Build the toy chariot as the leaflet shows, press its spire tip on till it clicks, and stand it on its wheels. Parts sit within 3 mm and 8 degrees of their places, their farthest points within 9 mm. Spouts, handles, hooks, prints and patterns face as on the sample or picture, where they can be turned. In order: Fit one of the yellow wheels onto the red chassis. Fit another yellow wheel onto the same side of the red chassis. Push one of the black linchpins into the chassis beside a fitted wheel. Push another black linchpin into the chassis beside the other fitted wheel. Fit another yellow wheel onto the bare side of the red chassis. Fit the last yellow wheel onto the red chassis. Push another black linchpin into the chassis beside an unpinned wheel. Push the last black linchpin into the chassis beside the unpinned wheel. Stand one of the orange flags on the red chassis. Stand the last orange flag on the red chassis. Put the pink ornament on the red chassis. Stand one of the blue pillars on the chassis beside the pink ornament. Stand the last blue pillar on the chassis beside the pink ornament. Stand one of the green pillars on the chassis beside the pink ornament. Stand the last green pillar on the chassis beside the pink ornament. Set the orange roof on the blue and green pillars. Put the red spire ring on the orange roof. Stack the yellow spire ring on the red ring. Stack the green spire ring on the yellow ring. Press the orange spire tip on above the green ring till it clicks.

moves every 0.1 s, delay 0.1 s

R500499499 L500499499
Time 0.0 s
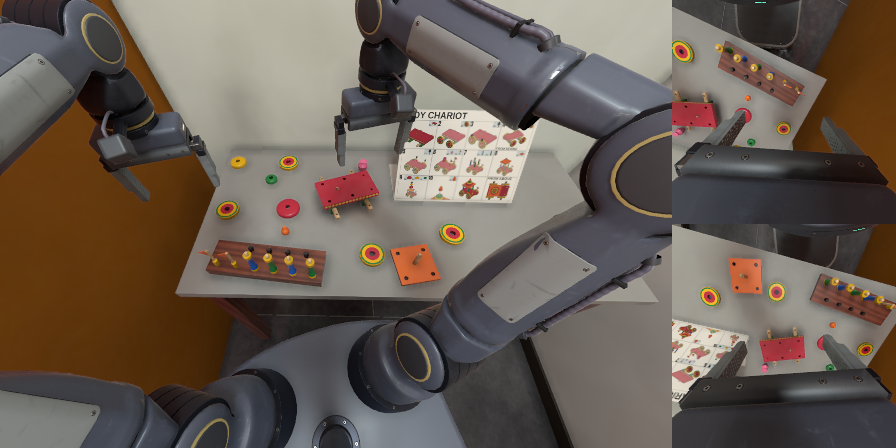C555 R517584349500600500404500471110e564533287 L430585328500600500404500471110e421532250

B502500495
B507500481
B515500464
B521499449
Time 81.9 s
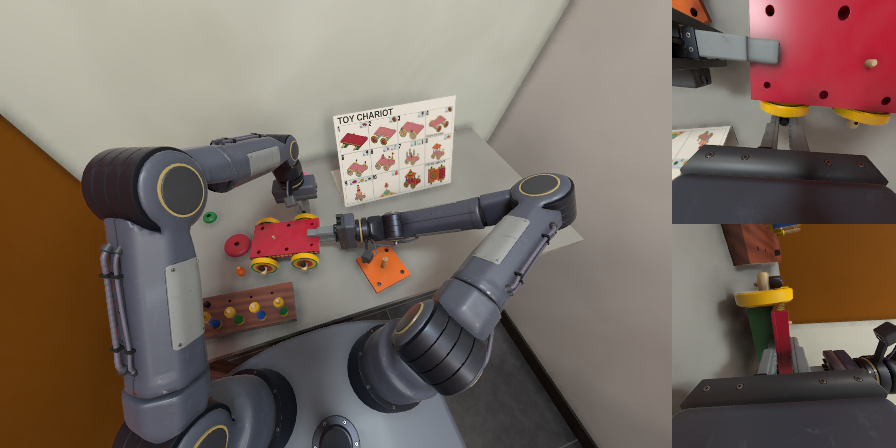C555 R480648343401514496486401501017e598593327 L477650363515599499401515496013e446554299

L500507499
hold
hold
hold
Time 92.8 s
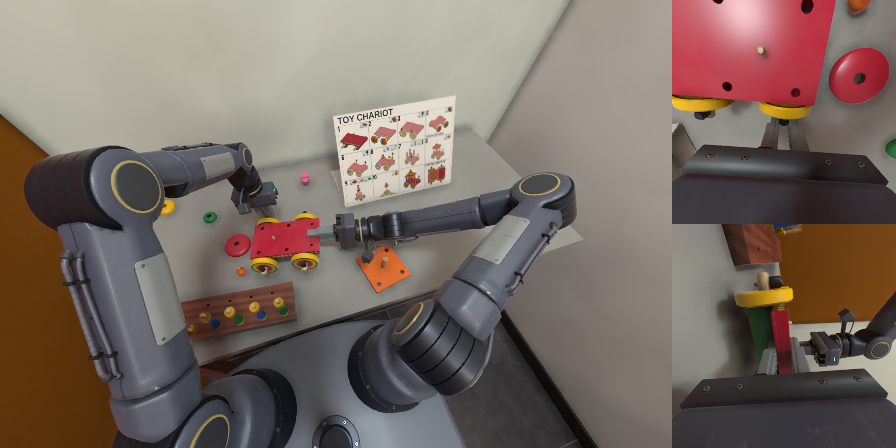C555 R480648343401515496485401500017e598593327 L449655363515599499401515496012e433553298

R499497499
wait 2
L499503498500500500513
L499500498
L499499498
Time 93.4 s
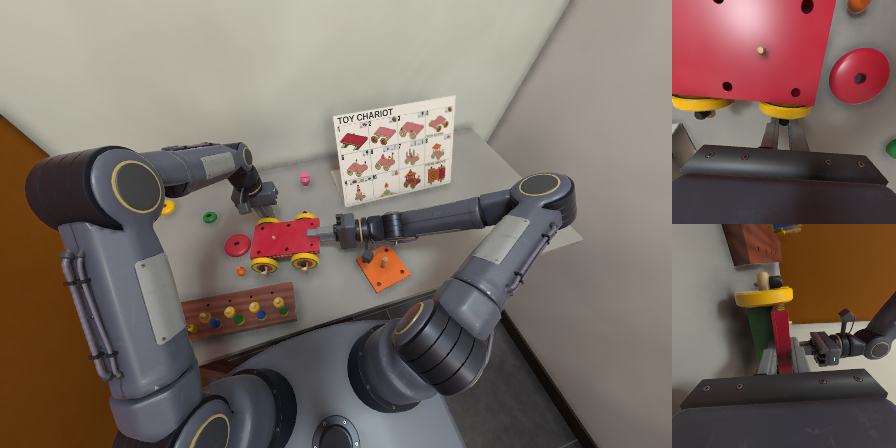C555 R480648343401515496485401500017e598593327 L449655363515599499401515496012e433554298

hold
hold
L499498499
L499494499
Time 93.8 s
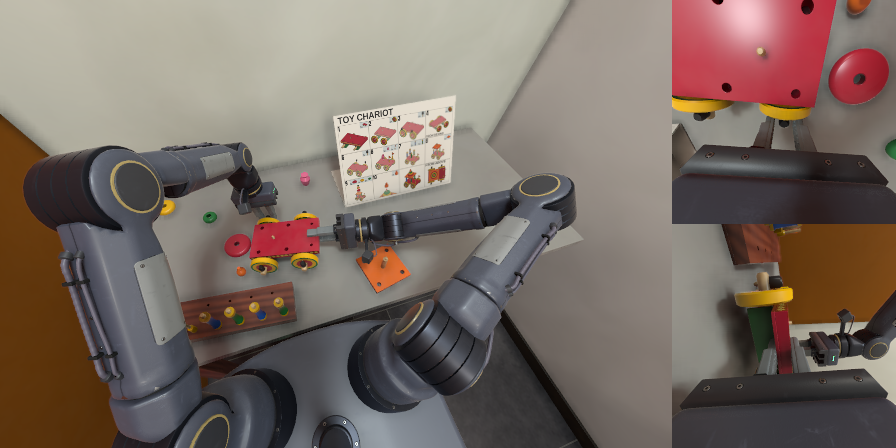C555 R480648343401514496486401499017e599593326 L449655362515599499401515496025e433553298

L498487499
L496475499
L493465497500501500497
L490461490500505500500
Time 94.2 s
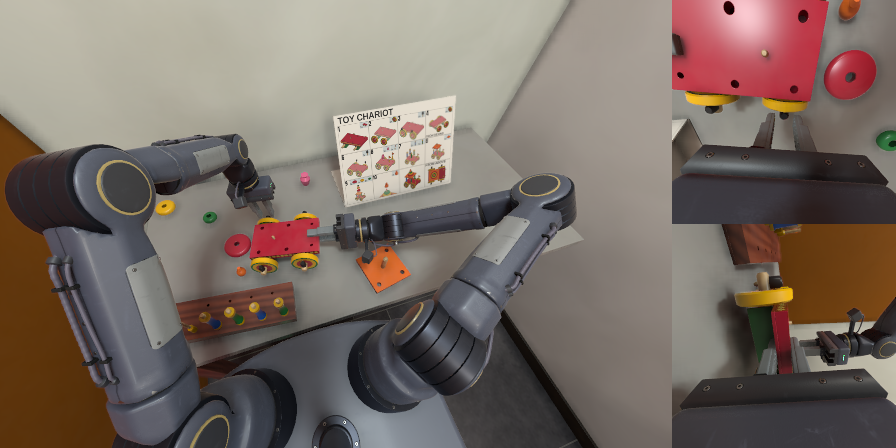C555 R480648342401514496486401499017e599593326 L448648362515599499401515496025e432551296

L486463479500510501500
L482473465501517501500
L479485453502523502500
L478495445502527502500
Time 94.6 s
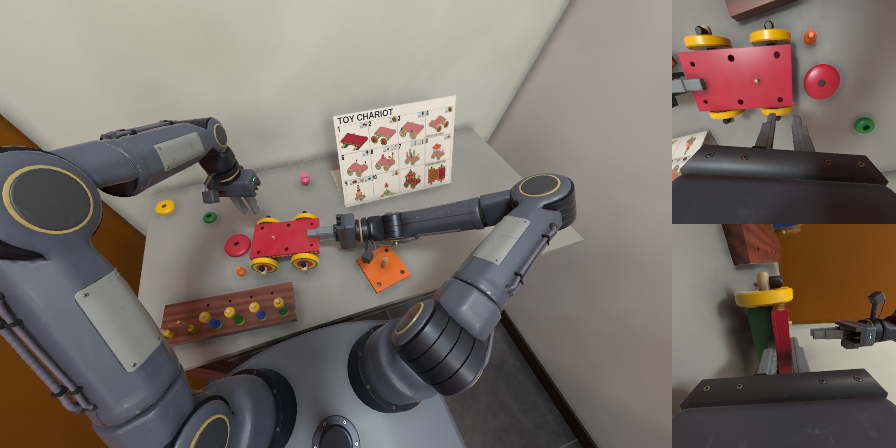C555 R480648342401514496486401499017e599593326 L441634351513599498402513516022e428543284

L477499440502530502500
L475501438502532503500
L476502439502531503500
L476502438502531502500
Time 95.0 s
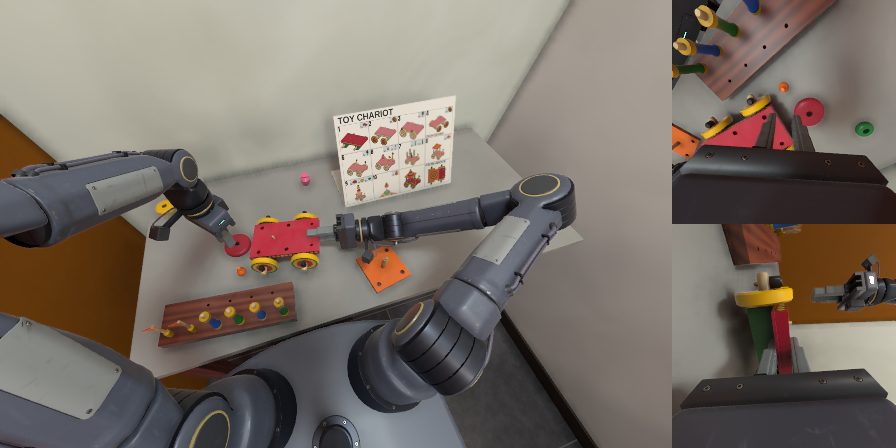C555 R480648343401514496486401499017e599593327 L431634326508600497419508558022e420535264

L476501439502531502500
L476502438502531503500
L477503441502530503500
L480504448502527502500
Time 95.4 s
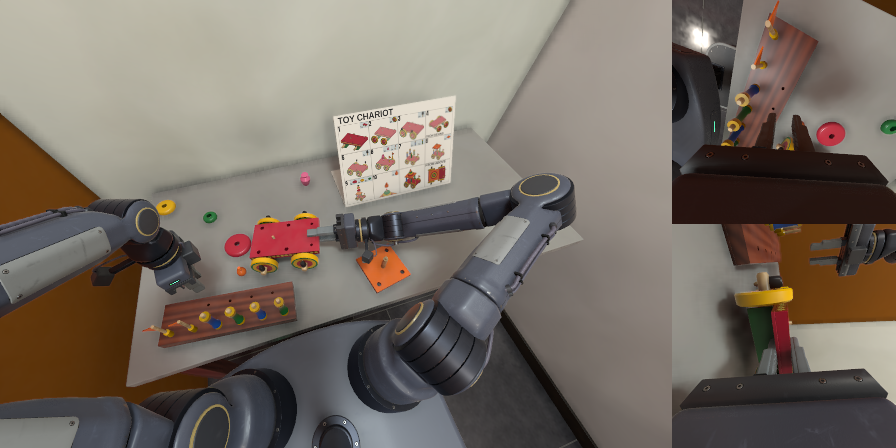C555 R480648343401514496486401499017e599593327 L421635300503600498453503588022e416533240

L484506459501521502500
L489507473500514502500
R500498499 L494506485500508501500
L497503493
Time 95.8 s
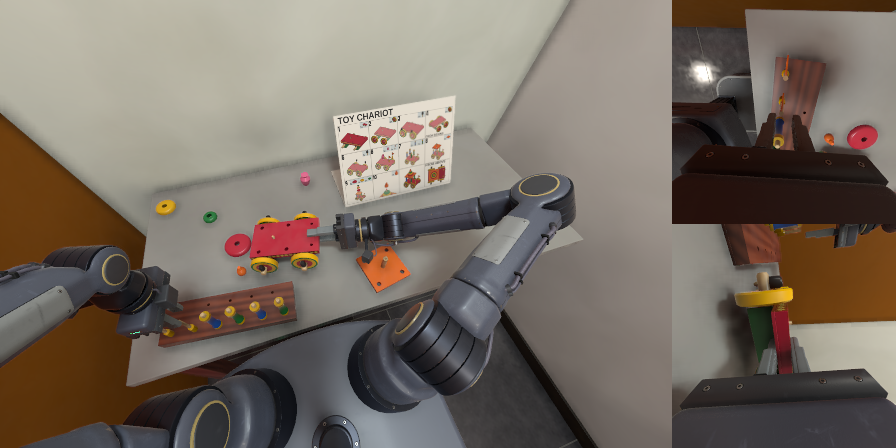C555 R480648343401514496486401499017e599593327 L415638285500600500479500598022e419534222

hold
L500500499
hold
hold
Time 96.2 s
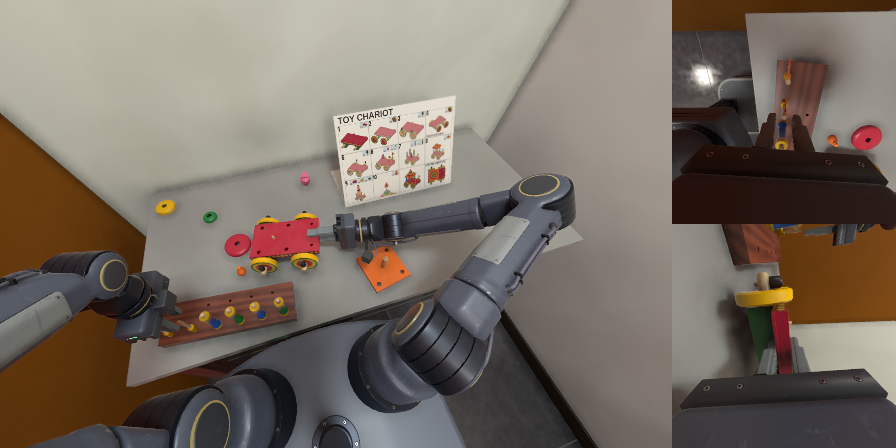C555 R480648343401514496486401499017e599593327 L415639284500600500480500598022e419534221

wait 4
L501500499
hold
hold
hold
L500502499
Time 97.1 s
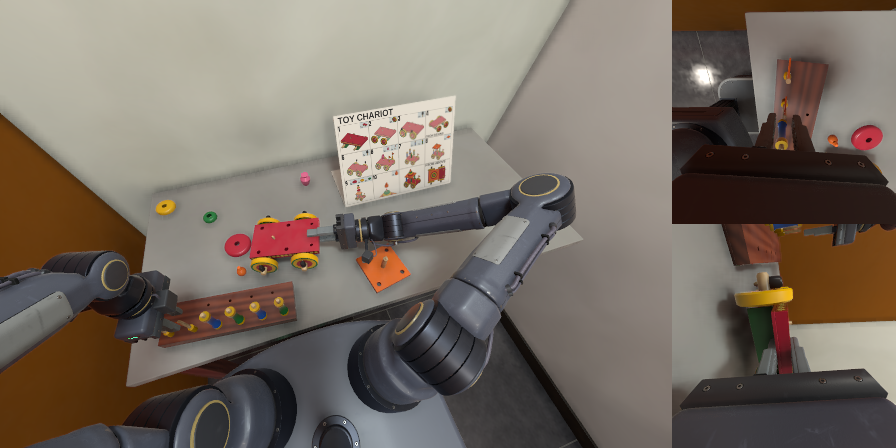C555 R480648343401514496486401499017e599593327 L415639284500600500480500598022e419534221

L500506499
L500511500
L500515500
L500517499
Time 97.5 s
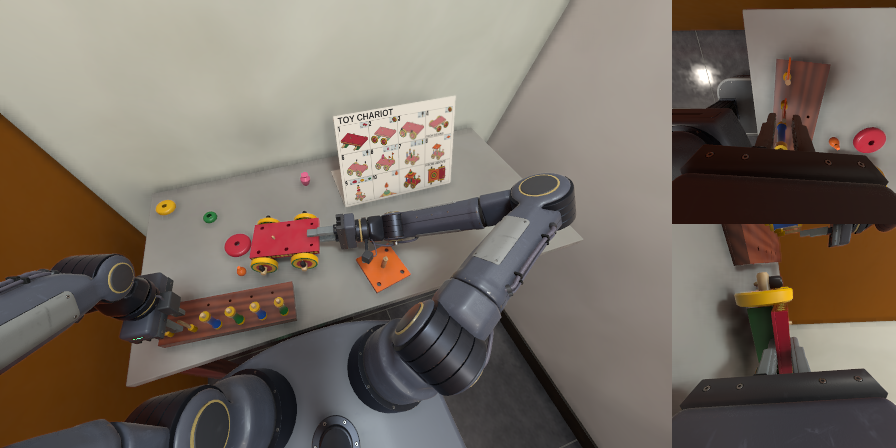C555 R480648343401514496486401499017e599593327 L415642285500600500480500598022e418533224

L500515499
L500510499
L500505499
L500502499
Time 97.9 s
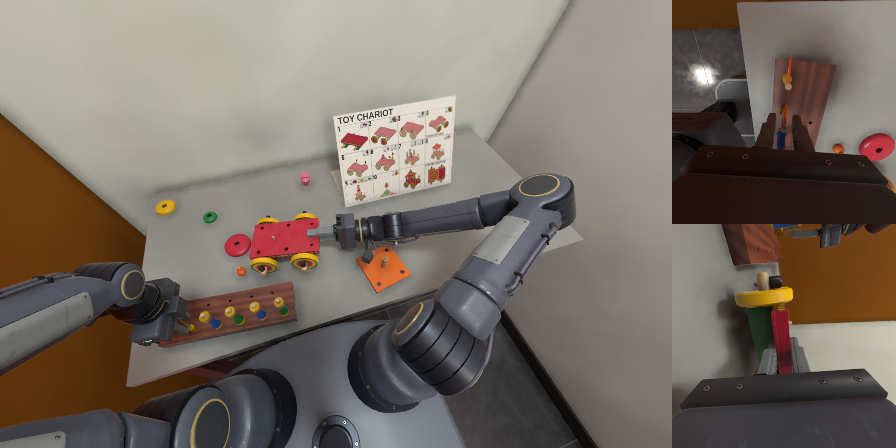C555 R480648343401514496486401499017e599593327 L415648284500600499480501598022e417533231

hold
hold
L500499499500501500477
hold
L500499499501500500500
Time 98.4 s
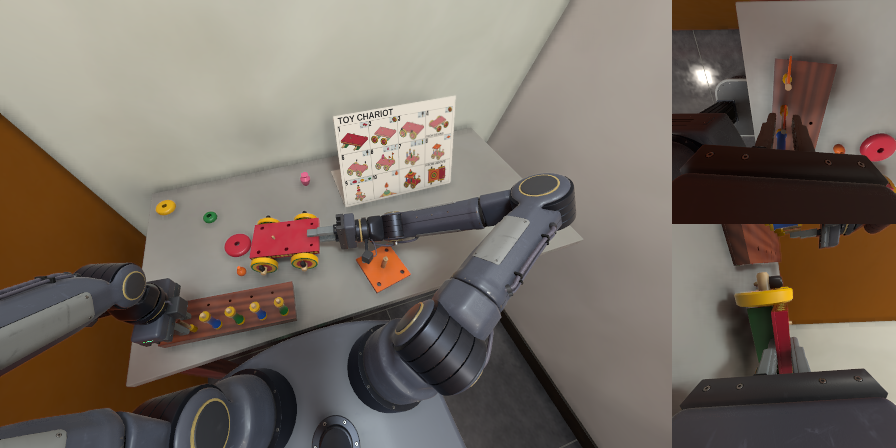C555 R480648343401514496486401499017e599593327 L415649284500600499481501598022e417533231

hold
hold
hold
hold
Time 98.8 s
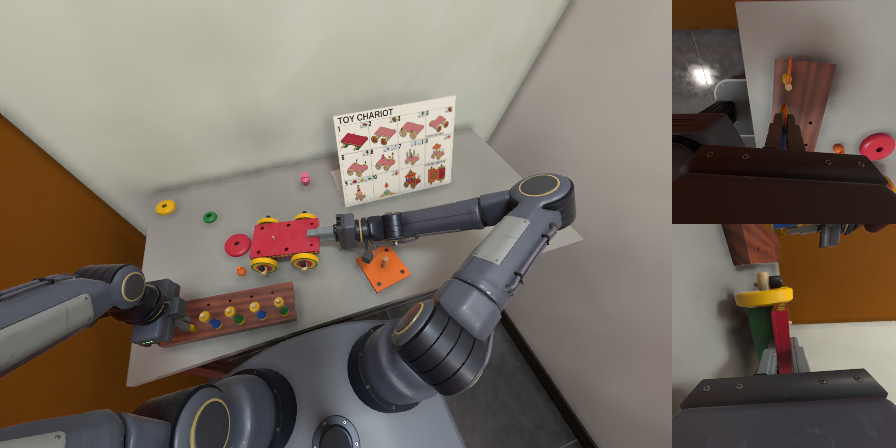C555 R480648343401514496486401499017e599593327 L415648284500600500481500598005e417533231

hold
L500496499
L500491499
L500483499
L499477500500498500500
L495475504500494499500
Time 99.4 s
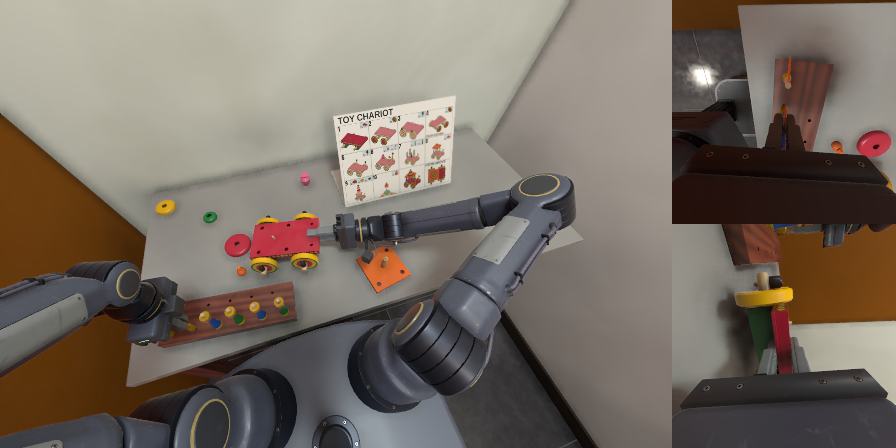C555 R480648343401514496486401499017e599593327 L415645284500600500481500598005e418533226

L491476510500489499500
L486480518499481499500
L485486524499474499500
L491491529500470499500
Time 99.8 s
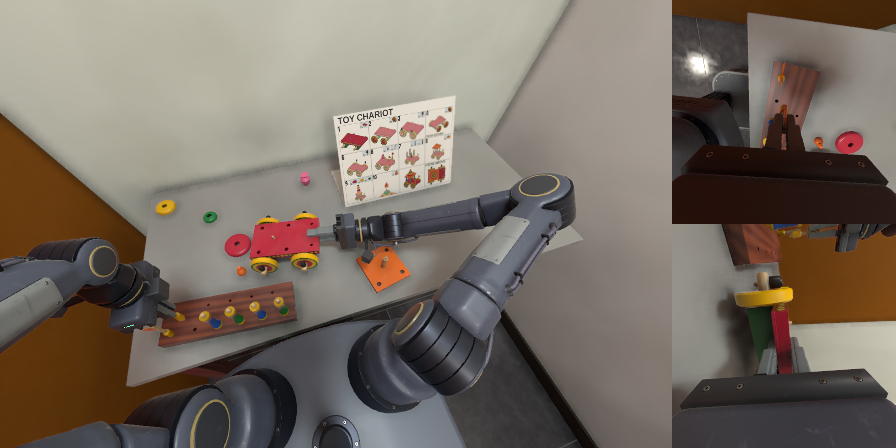C555 R480648343401514496486401499017e599593327 L412636288501600500469500595005e418533224

L500493530500468499500
L511494530499467499500
L520495530499467498500
L527496530500467498500
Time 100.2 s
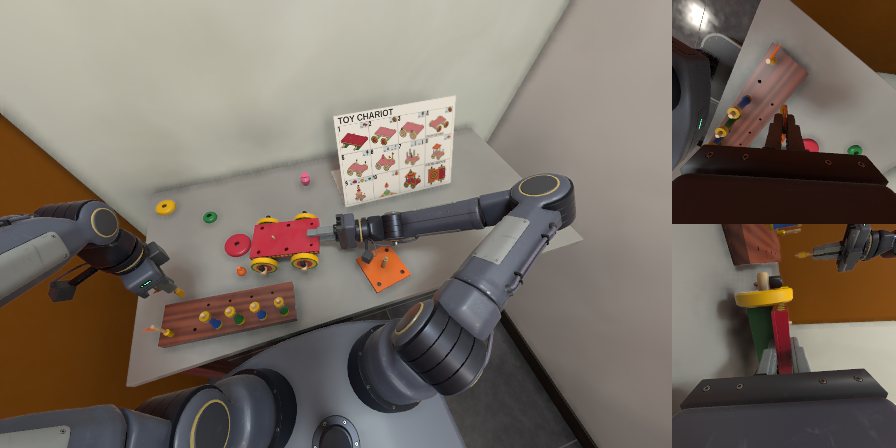C555 R480648343401514496486401499017e599593327 L411631302503600499426503567005e416533235

L530496530500466499500
L530495528499467499500
L531496527498467498500e509500528
L533496525498466498500
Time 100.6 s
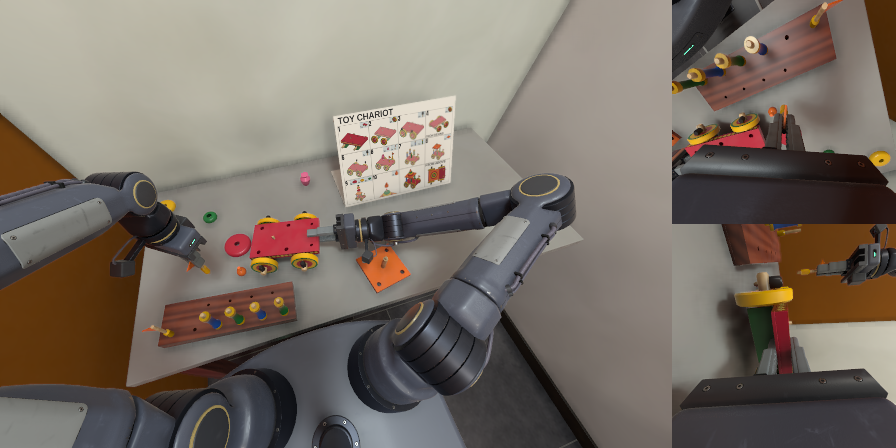C555 R480648343401514496486401499017e599593327 L423630315505600500403505524005e417533247

L533497523498467498500
L535497522498466498500
L535497521498467498500
L536497521498467498500
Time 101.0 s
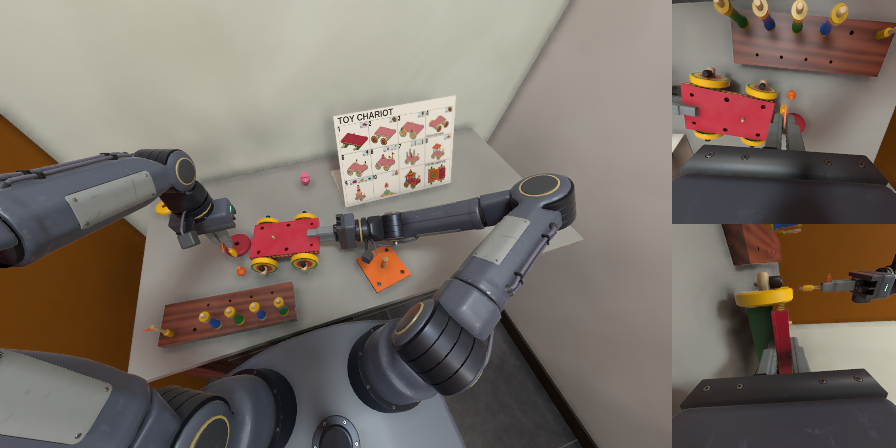C555 R480648343401514496486401499017e599593327 L435629325507600499402507481005e422533258

L536498521498467498500
L536498521497466499500
L535497520497467499500
L535497520497468498500
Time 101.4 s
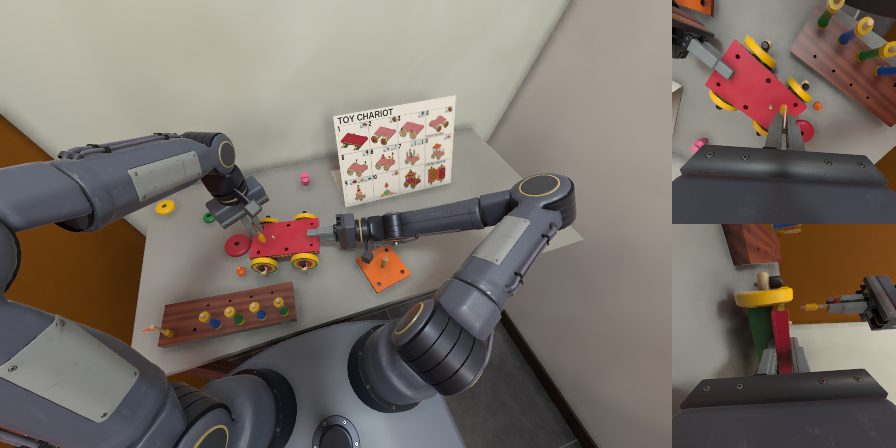C555 R480648343401514496486401499017e599593327 L453628336510600499428507431005e431534268

L536497520497467498500
L535498519497467498500
L534499519497468498500
L529502516497473499500
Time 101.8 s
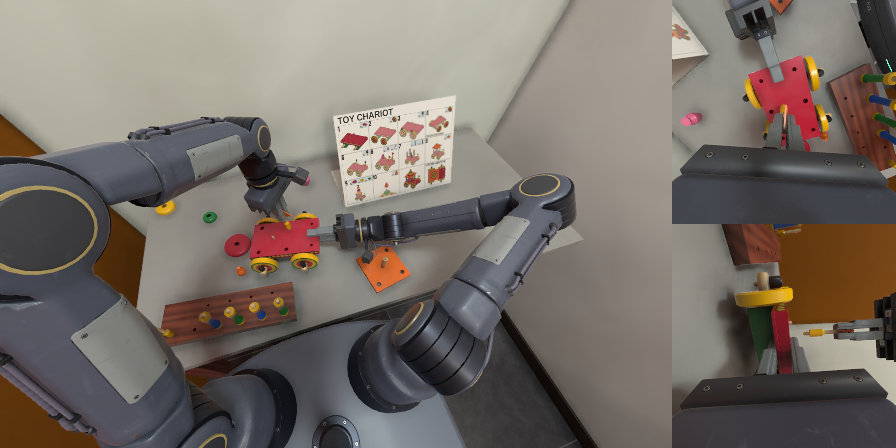C555 R480648343401514496486401499017e599593327 L469627345512599500469503405005e442536276

L522504512498480499500
L515505507499487499500
L507505503500493499500
L503504501
